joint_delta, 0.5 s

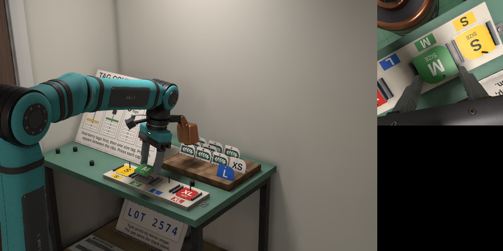R joints -17 -2 109 6 84 21, 553 177 52, -20 4 -98, 8 100 2, 64. Camera -355 -1072 786, 60 71 -37, 76 -65 -2

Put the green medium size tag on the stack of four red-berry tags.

R498510503495504509498
